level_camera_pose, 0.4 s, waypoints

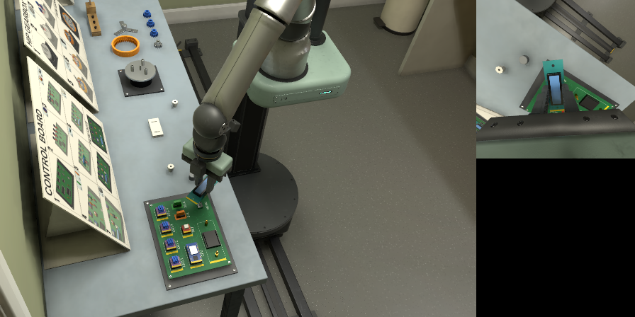R 32 1003 765, 0 100 0, 83 0 -56, 23. Base. Camera 1087, 9 76 65, 99 -11 0
R508751441500600500583500444023 B500500500

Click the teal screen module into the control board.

R512752424501600500600499504000
